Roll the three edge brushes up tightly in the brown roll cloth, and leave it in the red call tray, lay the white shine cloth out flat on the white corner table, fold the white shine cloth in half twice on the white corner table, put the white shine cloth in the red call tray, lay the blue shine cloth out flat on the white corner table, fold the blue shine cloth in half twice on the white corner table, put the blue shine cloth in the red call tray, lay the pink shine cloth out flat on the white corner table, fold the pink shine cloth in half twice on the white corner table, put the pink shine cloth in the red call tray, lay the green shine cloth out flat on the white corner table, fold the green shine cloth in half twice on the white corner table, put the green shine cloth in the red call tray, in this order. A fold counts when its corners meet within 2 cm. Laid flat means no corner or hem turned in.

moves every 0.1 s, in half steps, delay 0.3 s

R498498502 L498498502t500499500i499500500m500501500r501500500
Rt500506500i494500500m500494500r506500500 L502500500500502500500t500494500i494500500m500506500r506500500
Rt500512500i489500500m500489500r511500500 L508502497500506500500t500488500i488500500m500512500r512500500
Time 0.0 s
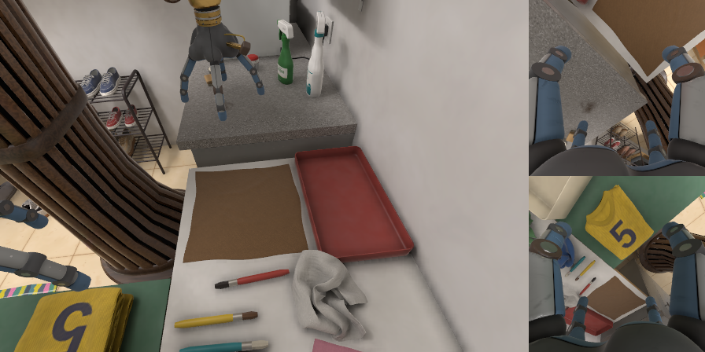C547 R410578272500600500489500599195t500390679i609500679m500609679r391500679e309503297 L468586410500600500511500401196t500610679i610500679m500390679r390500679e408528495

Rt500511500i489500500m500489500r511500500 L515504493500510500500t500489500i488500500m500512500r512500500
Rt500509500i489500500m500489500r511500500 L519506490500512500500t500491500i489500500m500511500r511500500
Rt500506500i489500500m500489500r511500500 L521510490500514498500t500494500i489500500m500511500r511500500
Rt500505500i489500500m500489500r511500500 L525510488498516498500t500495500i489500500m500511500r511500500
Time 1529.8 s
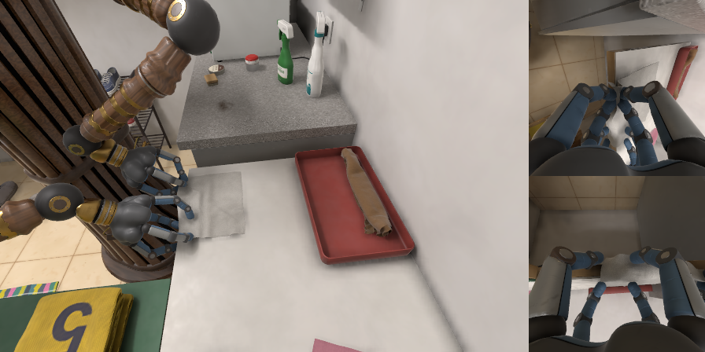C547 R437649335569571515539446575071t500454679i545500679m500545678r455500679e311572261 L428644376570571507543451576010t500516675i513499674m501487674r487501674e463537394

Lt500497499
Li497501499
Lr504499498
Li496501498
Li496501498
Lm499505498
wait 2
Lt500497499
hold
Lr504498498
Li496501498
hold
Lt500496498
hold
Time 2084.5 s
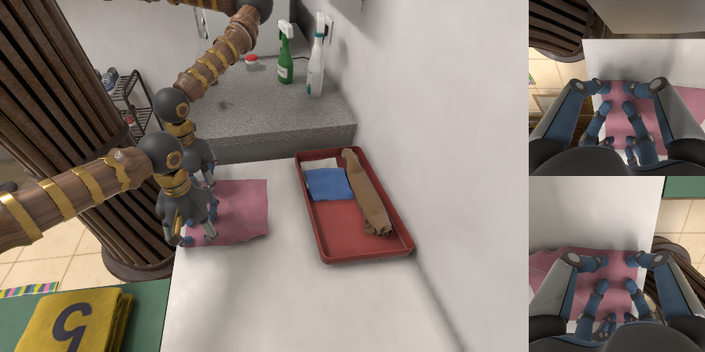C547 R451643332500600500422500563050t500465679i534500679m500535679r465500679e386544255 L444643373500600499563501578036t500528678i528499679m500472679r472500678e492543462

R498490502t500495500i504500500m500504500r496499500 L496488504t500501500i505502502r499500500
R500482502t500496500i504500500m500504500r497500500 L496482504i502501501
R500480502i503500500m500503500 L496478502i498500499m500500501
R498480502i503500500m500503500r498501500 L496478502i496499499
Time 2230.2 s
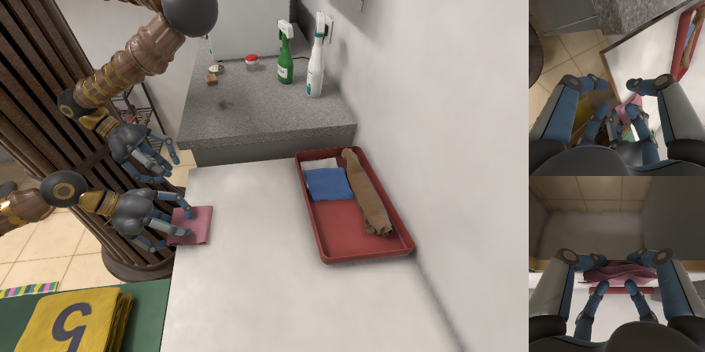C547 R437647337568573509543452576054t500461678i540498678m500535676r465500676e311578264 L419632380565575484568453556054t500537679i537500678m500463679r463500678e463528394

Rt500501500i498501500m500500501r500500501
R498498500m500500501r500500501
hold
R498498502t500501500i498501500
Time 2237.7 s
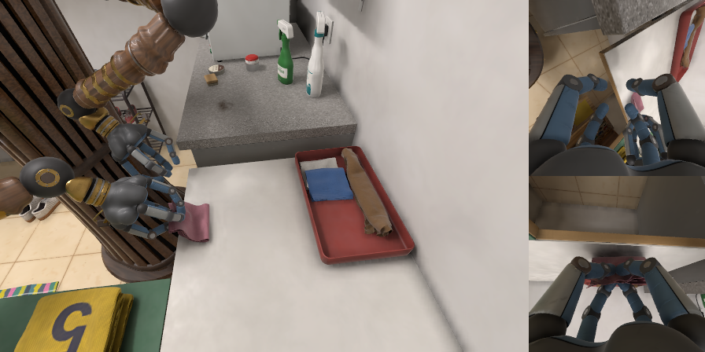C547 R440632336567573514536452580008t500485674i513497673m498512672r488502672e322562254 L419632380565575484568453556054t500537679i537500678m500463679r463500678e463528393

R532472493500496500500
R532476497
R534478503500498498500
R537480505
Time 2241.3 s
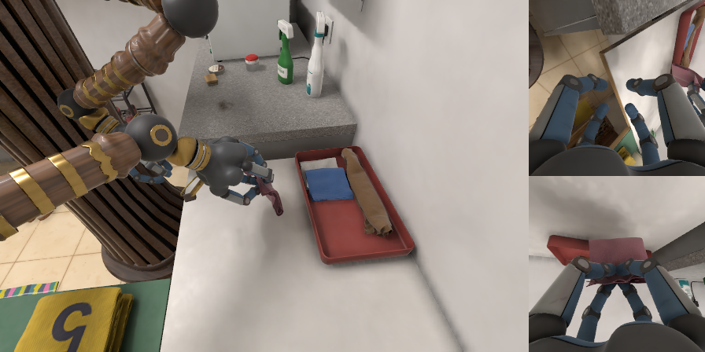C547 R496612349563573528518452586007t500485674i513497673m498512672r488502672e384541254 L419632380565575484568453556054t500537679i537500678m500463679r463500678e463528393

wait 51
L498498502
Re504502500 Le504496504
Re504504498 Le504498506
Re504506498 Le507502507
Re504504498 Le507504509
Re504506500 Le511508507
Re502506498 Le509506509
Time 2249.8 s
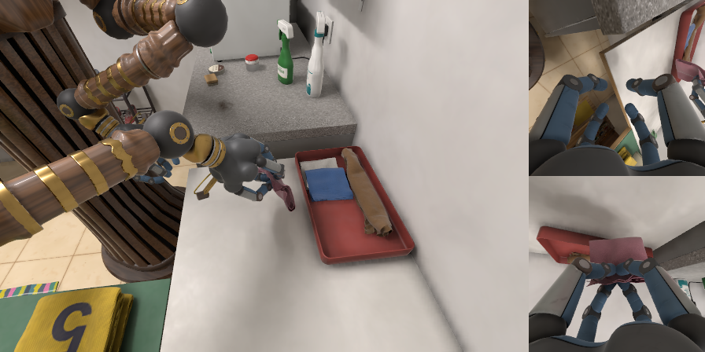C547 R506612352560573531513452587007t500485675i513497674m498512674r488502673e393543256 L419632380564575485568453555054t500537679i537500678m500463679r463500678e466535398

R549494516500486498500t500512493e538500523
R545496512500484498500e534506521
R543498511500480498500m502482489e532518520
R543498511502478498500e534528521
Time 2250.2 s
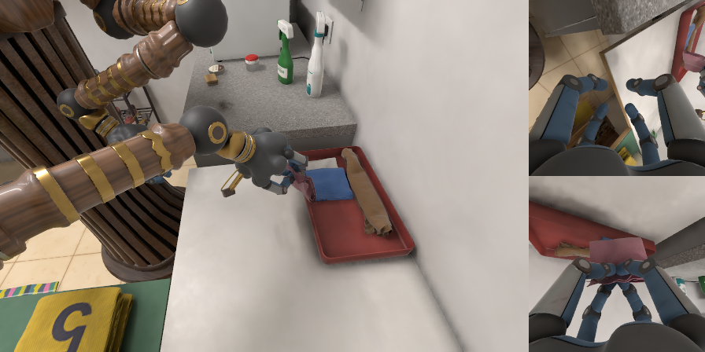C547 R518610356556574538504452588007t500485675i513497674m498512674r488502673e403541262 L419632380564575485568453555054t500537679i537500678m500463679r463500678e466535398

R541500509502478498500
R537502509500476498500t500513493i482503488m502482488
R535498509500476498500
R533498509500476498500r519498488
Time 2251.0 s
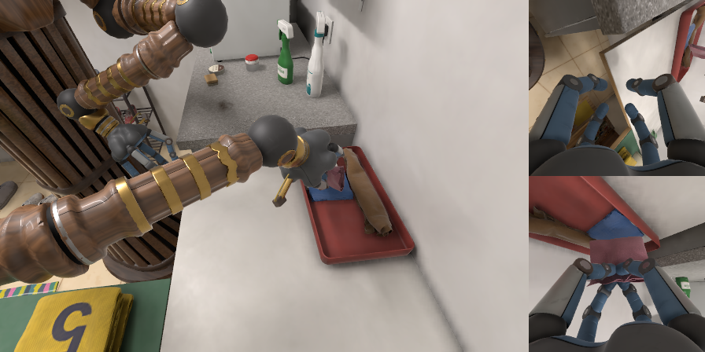C547 R536610360541572556473451583006t500486676i513497674m499512674r488503674e416556272 L419632380564575485568453555054t500537679i537500678m500463679r463500678e466535398

R521502506500478498500
R519502507500478500500r520497488
R515504509500478500500e542508543
R513502509500480500500
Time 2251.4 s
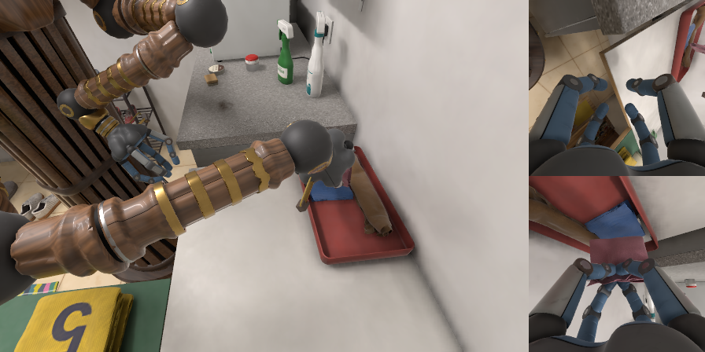C547 R541611362531572562459451577006t500486675i512497674m498512674r487503674e423561279 L419632380564575485568453555054t500537679i537500678m500463679r463500678e466535398

R511500507498480500500
R510502505498478500500
R508506505498478500500
R508506505500480500500
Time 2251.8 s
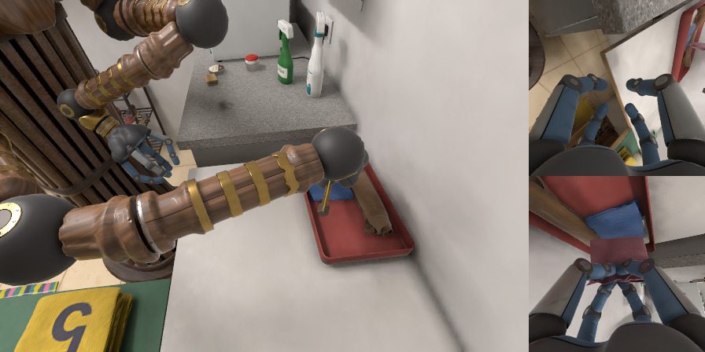C547 R544612363520572567447451569006t500486676i512496674m498512674r487502674e430563287 L419632380564575484569453555054t500537679i537500678m500463679r463500678e466535398

R508506505500480500500
R506504506498482500500
R503504508498486500500
R501506508498490498500
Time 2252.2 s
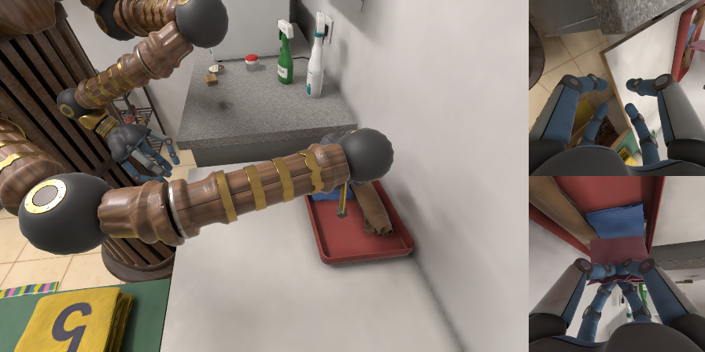C547 R546613363509572569436451559006t500486676i512496674m498512674r487502674e437563298 L419632380564575485568453555054t500537679i537500678m500463679r463500678e466535398

R499508508
R499510510500498500500
R499514510
R499514512
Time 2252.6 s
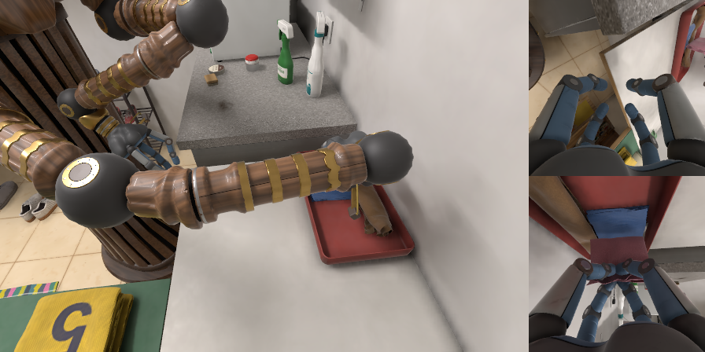C547 R547615364502572569430451553006t500486676i512496674m498512674r487502674e441563304 L419632380564575485568453555054t500537679i537500678m500463679r463500678e466535398

R499512512e505500514
R497510510
hold
hold
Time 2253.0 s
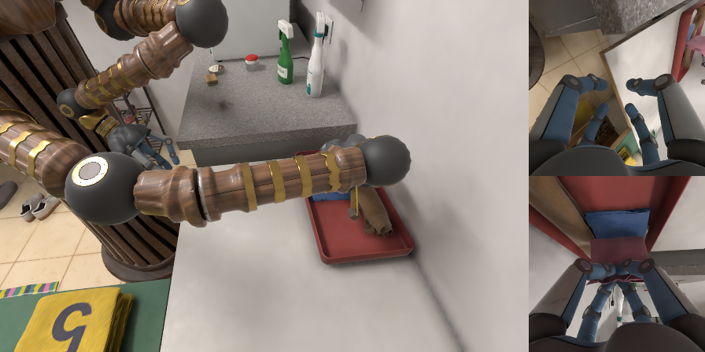C547 R547618366501572570430451552006t500486676i512496674m498512674r487502674e442564306 L419632380564575485568453555054t500537679i537500678m500463679r463500678e466535398

R498498502
hold
hold
hold
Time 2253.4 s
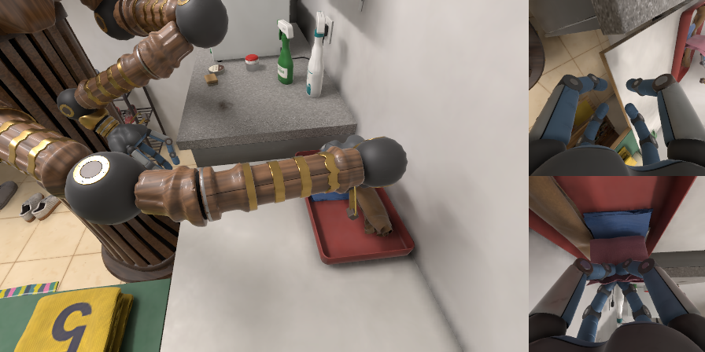C547 R547619367501572569430451552006t500486676i512496674m498512674r487502674e442564306 L419632380564575485568453555054t500537679i537500678m500463679r463500678e466535398

hold
R496498502
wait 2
R496500496
R495504490
R495508484
R495510482
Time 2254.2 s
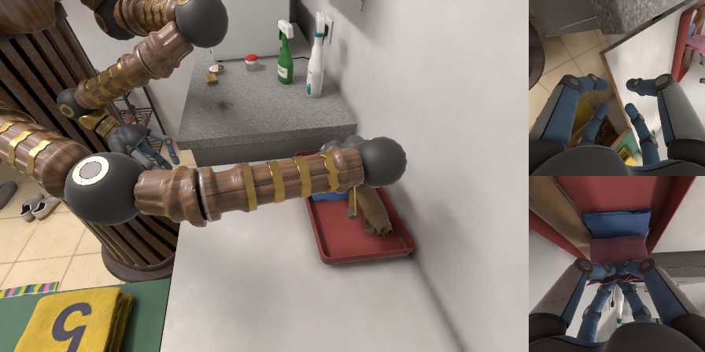C547 R546619367501572569430451552006t500486676i512496674m498512674r487502674e441565305 L419632380564575485568453555054t500537679i537500678m500463679r463500678e466535398

R497510482
R497510484
R497512484
R497514484498500500500
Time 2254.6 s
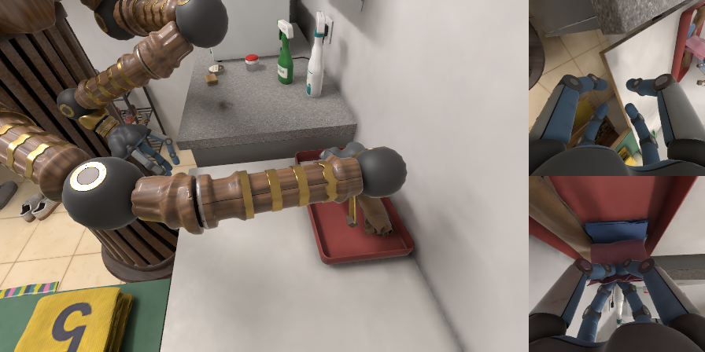C547 R546622362502572570430451552006t500486676i512496674m498512674r487502674e440566304 L419632380564575485568453555054t500537679i537500678m500463679r463500678e466535398

R499514486
R499514488498500500500
R497516488496500500500
R497516488
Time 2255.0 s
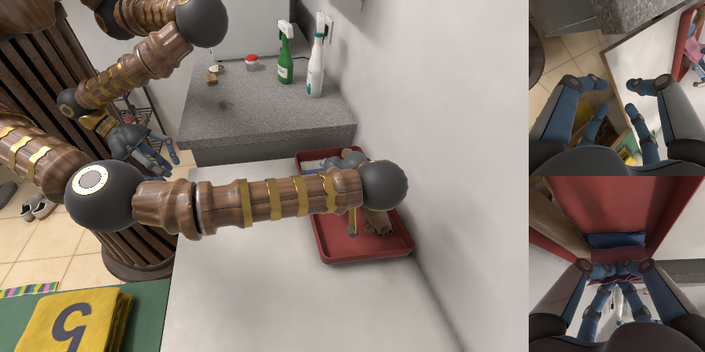C547 R546625358501572569430451552006t500486676i512496674m498512674r487502674e440567305 L419632380564575485568453555054t500537679i537500678m500463679r463500678e466535398

R497516490
R497514492496500500500
R498514494
R498514496
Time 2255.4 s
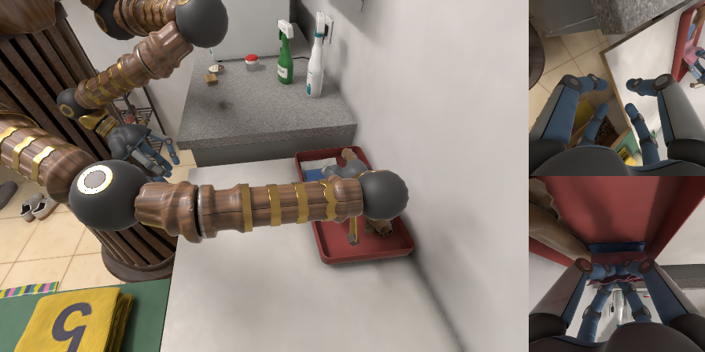C547 R546629355501573568431452553006t500486676i512496674m498512674r487502674e441569306 L419632380564575485568453555054t500537679i537500678m500463679r463500678e466535398

R498516494498500500500
R497516490496500498500
R497516490496500498500
R497514490
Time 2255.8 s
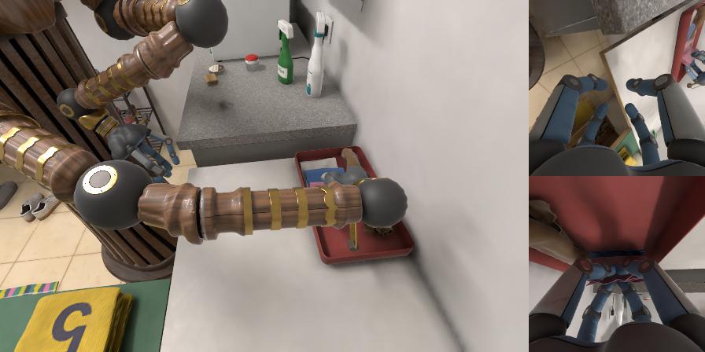C547 R546633353501574567431452554006t500486676i512496674m498512674r487502674e441570307 L419632380564575485568453555054t500537679i537500678m500463679r463500678e466535398

R497514492496500500500
R497516492
R498514496
R498510496498500500500
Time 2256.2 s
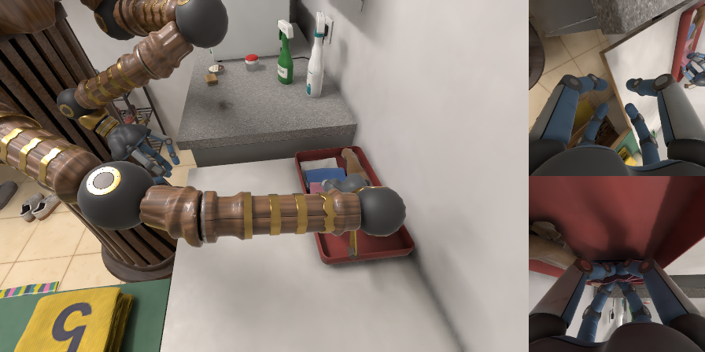C547 R546637350501576565430454555006t500486676i512496674m498511674r487502674e441571308 L419632380564575485568453555054t500537679i537500678m500463679r463500678e466535398

R498504498
hold
hold
hold
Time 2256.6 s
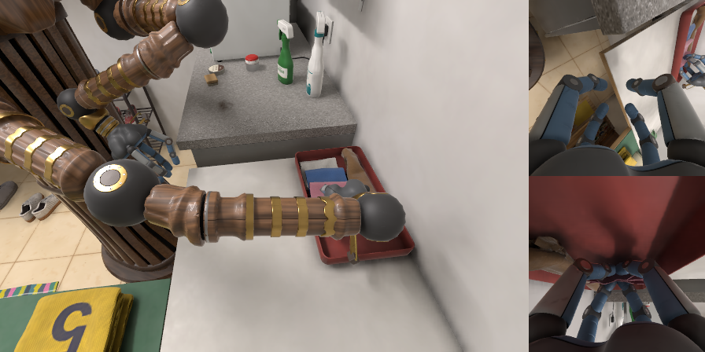C547 R547640349501576564430454555006t500486676i512496674m498511674r487502674e442572310 L419632380564575485568453555054t500537679i537500678m500463679r463500678e466535398

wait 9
R496498500
R498498498
R498496500t500508495i488504492m502488492r513498492
R496494504t500499500i500504500m502500500r501498500
R496494506t500493503i509504504m502509504r492498504
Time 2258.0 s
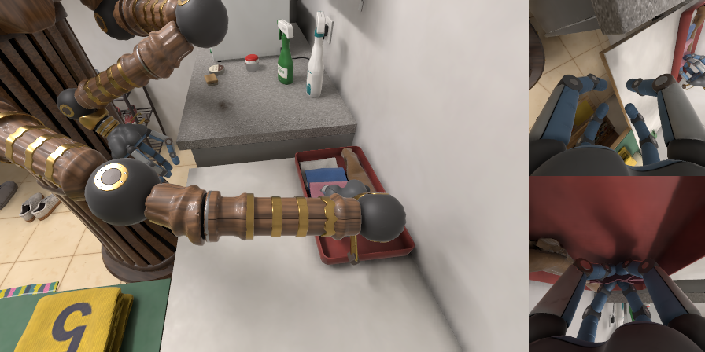C547 R547640348501577564431454556006t500486676i512496674m498511674r487502674e442572310 L419632380564575485568453555054t500537679i537500678m500463679r463500678e466535398

Rt500492503i510504504m502511504r490498504
Rt500493503i510503504m501510504r489498504
Rt500497501i505501502m500505502r495499502
Rt500500501i501500501m500501501r499500501
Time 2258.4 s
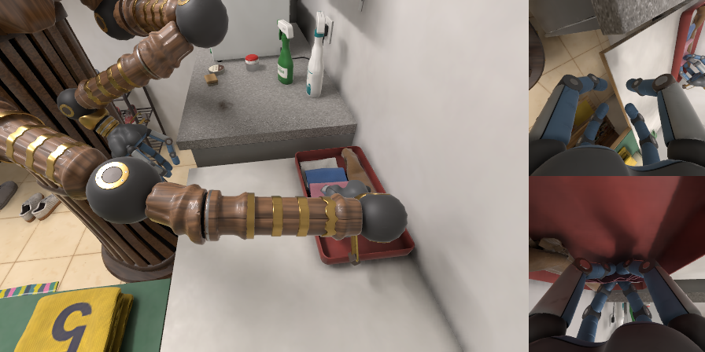C547 R547639348501577564430454555016t500481677i517499677m500516677r484501676e443571310 L419632380564575485568453555054t500537679i537500678m500463679r463500678e466535398

Rt500501500m500499500r501500500
R494496502
hold
R496498502
hold
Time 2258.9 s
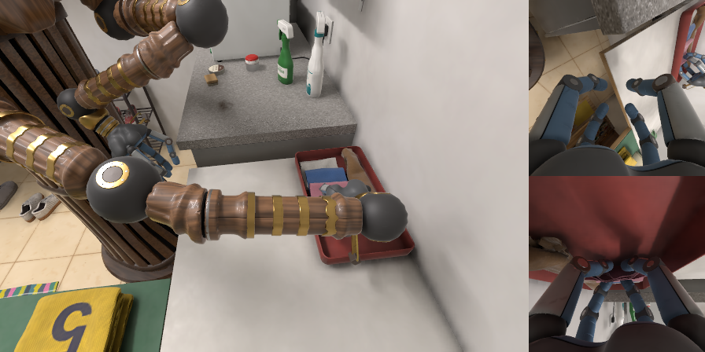C547 R547639349501577564430454555026t500477679i523500679m500523679r477500679e442571310 L419632380564575485568453555054t500537679i537500678m500463679r463500678e466535398

hold
hold
hold
hold
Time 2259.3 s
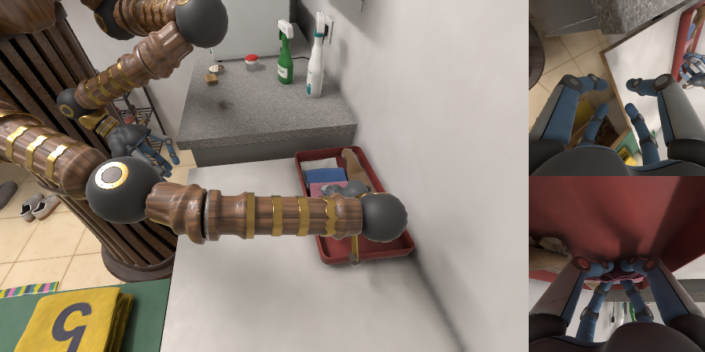C547 R547639348501577564430454555025t500478679i523500679m500522679r477500679e442571310 L419632380564575485568453555054t500537679i537500678m500463679r463500678e466535398

R494496502
Re502492502
hold
hold
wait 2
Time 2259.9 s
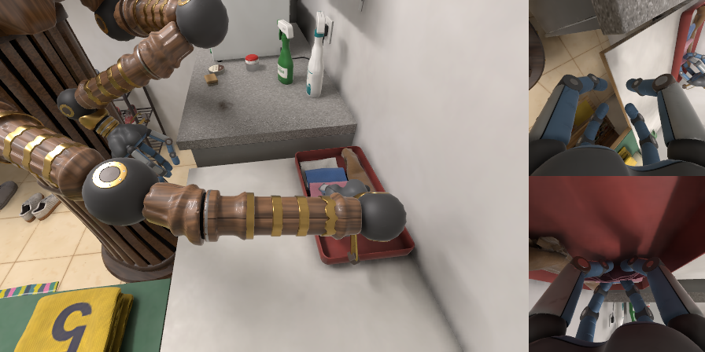C547 R547639348501577564430455556025t500478679i523500679m500522679r477500679e442570309 L419632380564575485568453555054t500537679i537500678m500463679r463500678e466535398

R490498503
R486498501500500498500t500501500i499500500r501500500
R484498499
R482498501t500503500i496500500m500497500r503500500
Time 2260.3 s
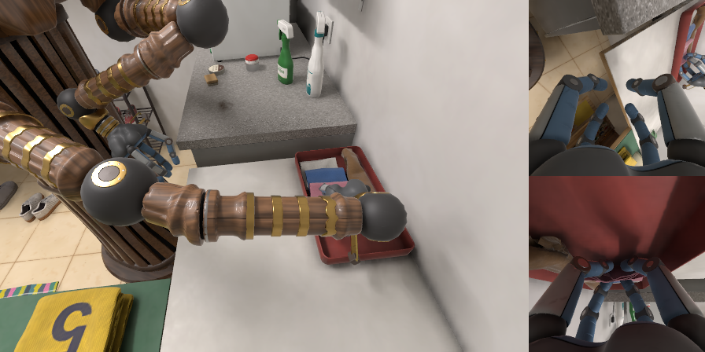C547 R546639348501577564430454555025t500478679i523500679m500522679r477500679e442570308 L419632380564575485568453555054t500537679i537500678m500463679r463500678e466535398

R486500503t500505497i492500496m500492496r507500496
R490500503t500511494i484500492m500484492r515500492
R492500503t500516491i477500486m500477486r523500486
Rt500516491i476500485m500477486r523500486
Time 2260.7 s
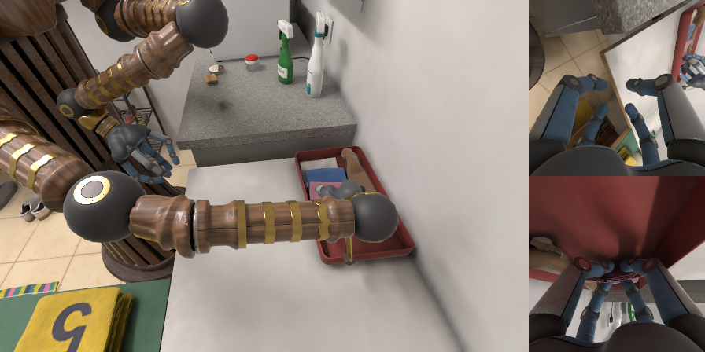C547 R543639348502577564430455556019t500481679i519500679m500520678r480500678e438571301 L419632380564575485568453555054t500537679i537500678m500463679r463500678e466535398

Rm502479486
hold
R498498502m502480487
hold
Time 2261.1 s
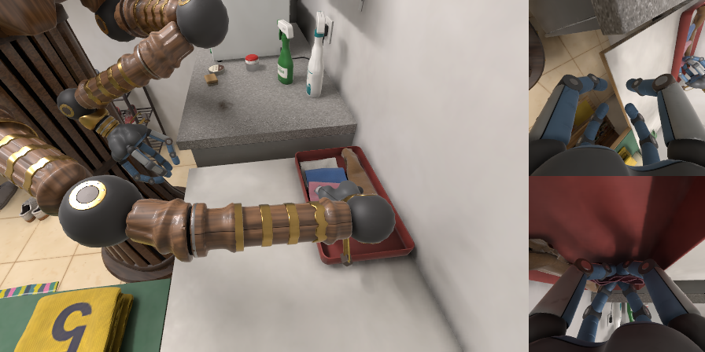C547 R543640348502577564430455556006t500487676i512496675m498512675r488503674e438572301 L419632380564575485568453555054t500537679i537500678m500463679r463500678e466535398

R496500502
hold
hold
R498496502
hold
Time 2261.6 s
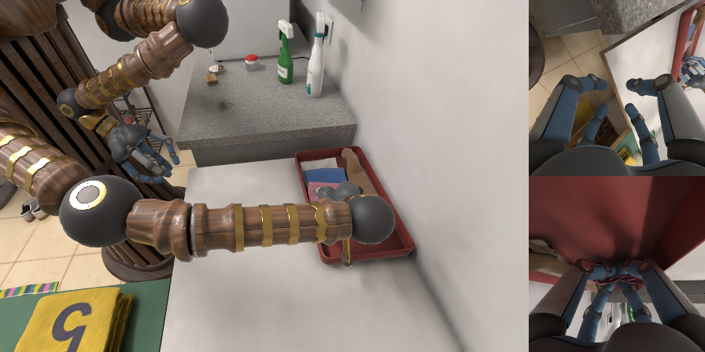C547 R543640348502577564430455555006t500487676i511495675m499512675r488503674e437572301 L419632380564575485568453555054t500537679i537500678m500463679r463500678e466535398

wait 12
R498494504
R498488506
R497482508502500502500
R497480510
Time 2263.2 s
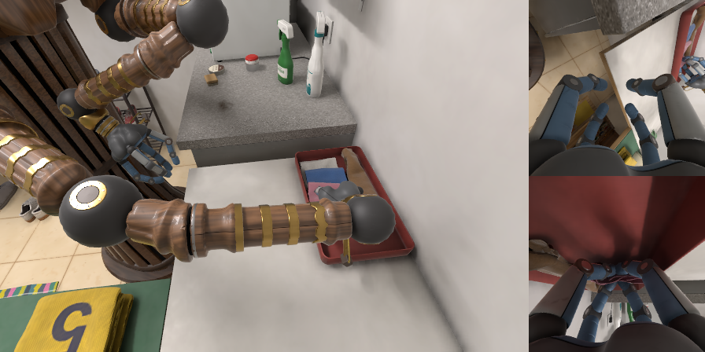C547 R543639348502577564430455555006t500487676i511495675m499512675r488503674e438572301 L419632380564575485568453555054t500537679i537500678m500463679r463500678e466535398

R497478512502500500500
R497476514502500500500
R497474514
R497472514502500500500
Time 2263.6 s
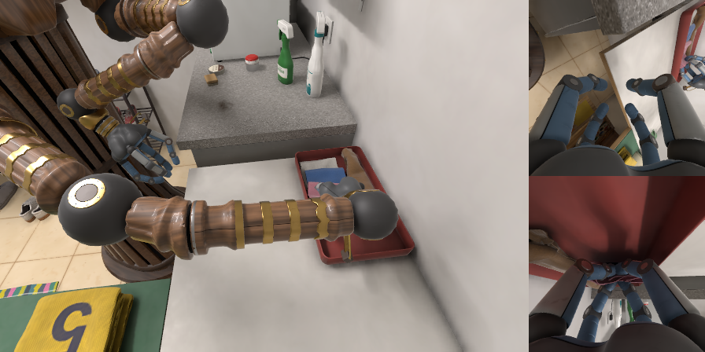C547 R543636350501576565430454555006t500487676i511495675m499512675r488503674e438570300 L419632380564575485568453555054t500537679i537500678m500463679r463500678e466535398

R497476512
R497482510502500500500
Re507492509
hold
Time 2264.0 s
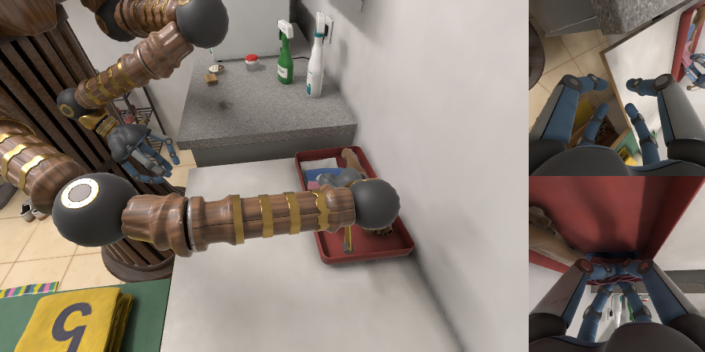C547 R543630352501575566430453554006t500487676i511495675m499512675r488503674e437569299 L419632380564575485568453555054t500537679i537500678m500463679r463500678e466535398

hold
hold
hold
hold
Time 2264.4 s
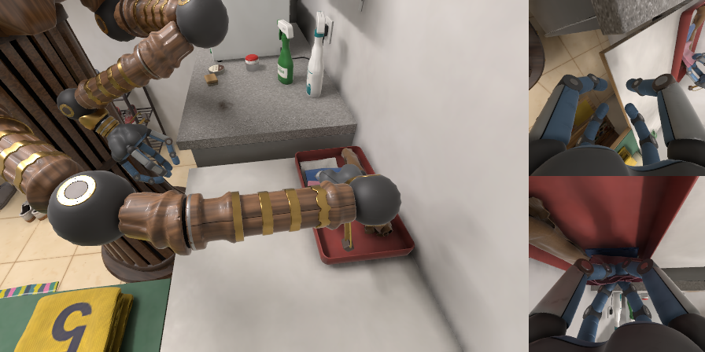C547 R543630353501574567430453554006t500487676i511495675m499512675r488503674e437568299 L419632380564575485568453555054t500537679i537500678m500463679r463500678e466535398

hold
R500498502
hold
R498498504
hold
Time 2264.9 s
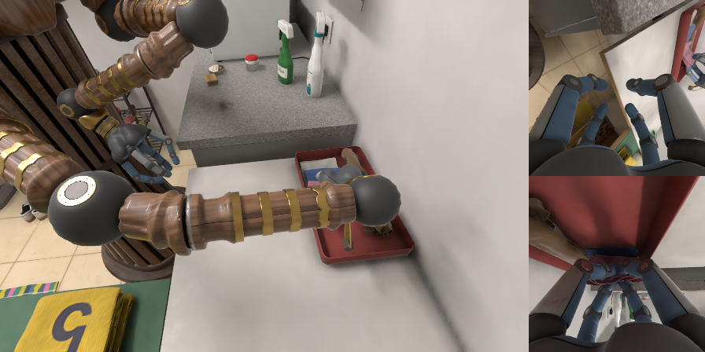C547 R543630352501574567430453554006t500487676i511495675m499512675r488503674e438568299 L419632380564575485568453555054t500537679i537500678m500463679r463500678e466535398

hold
hold
hold
hold
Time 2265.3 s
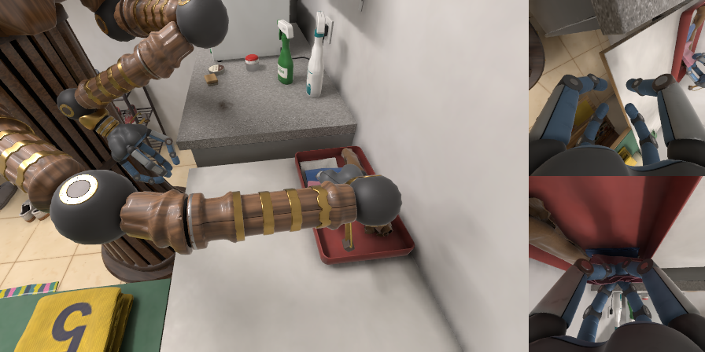C547 R543630353501574567430453554006t500487676i511495675m499512675r488503674e438568300 L419632380564575485568453555054t500537679i537500678m500463679r463500678e466535398

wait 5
R497488508
R497478514
R497470518502500500500
R496466520
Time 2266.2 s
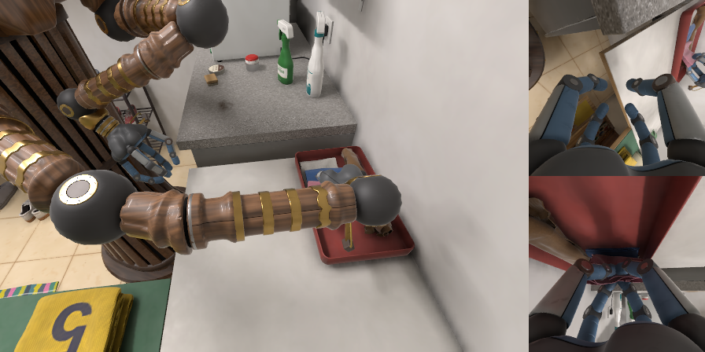C547 R543629353501574567431453554006t500487676i511495675m499512675r488503674e438567299 L419632380564575485568453555054t500537679i537500678m500463679r463500678e466535398

R496462520502500500500
R497462518
R497462516
R495462512e504480504
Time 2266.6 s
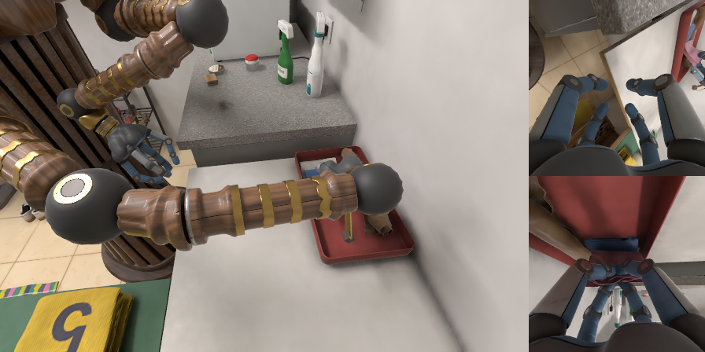C547 R543623356501574568430452554006t500487676i511495675m499512675r488503674e437565298 L419632380564575485568453555054t500537679i537500678m500463679r463500678e466535398

R495462510e504480504
R495462510e502484504
R493470509e504488504
R490478505
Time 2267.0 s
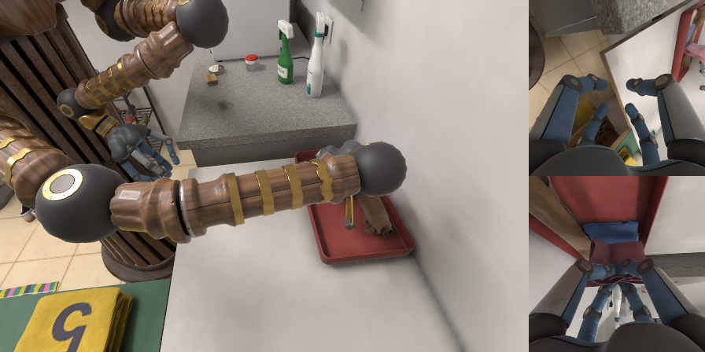C547 R542615359501573568431452554006t500487676i511495675m499512675r488503674e437561297 L419632380564575485568453555054t500537679i537500678m500463679r463500678e466535398

R484488501
R476494498
R459496495
R445496492
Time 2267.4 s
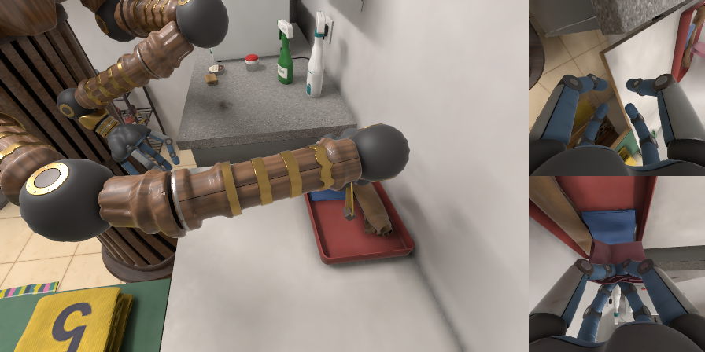C547 R541609360501573568430452553006t500487676i511495675m499512675r488503674e436559295 L419632380564575485568453555054t500537679i537500678m500463679r463500678e466535398

R437496489e454504446
R433496489e454502448
R433498491e452506452
R435500491
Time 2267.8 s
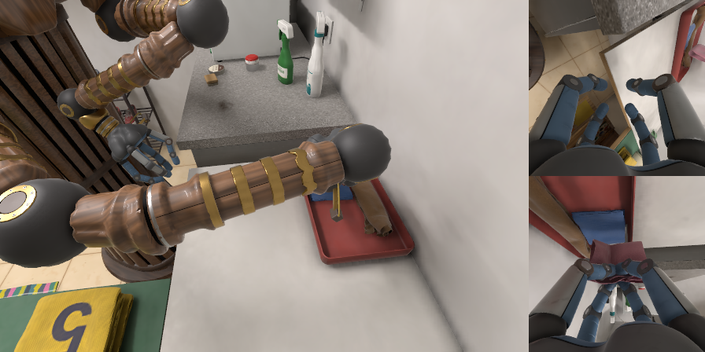C547 R531609358502574568431452554006t500487676i511495675m499512675r488503674e427560283 L419632380564575485568453555054t500537679i537500678m500463679r463500678e466535398

R437500491
R439500493
R439502495e457508467
R437504495e459504469
